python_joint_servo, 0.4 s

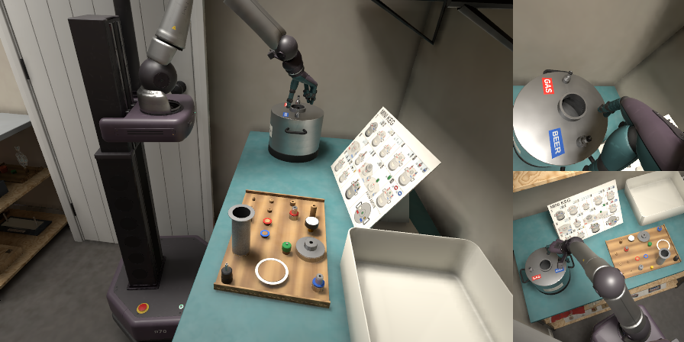R joints -21 26 -18 106 -120 -27 105, 555 125 1028, -1 0 -100, 84 54 -1, 96, tips 16 -11 123, 23 104 125, 6 103 125, -10 41 66, -21 39 60. Torso joints 735. Base. Camera 285 -992 1394, 9 85 -51, 100 -8 4
arm.servo_j([-0.375, 0.456, -0.316, 1.852, -2.096, -0.471, 1.833])
arm.gripper.move(0.096)
arm.move_thumb(0.016, -0.011, 0.123)
arm.move_index(0.023, 0.104, 0.125)
arm.move_middle(0.006, 0.103, 0.125)
arm.move_ring(-0.010, 0.041, 0.066)
arm.move_little(-0.021, 0.039, 0.060)
torso.move(0.735)
base.move(0.000, 0.000, 0.000)

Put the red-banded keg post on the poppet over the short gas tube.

arm.servo_j([-0.349, 0.439, -0.328, 1.872, -2.090, -0.478, 1.816])
arm.gripper.move(0.088)
arm.move_thumb(0.015, 0.001, 0.124)
arm.move_index(0.023, 0.096, 0.125)
arm.move_middle(0.006, 0.098, 0.125)
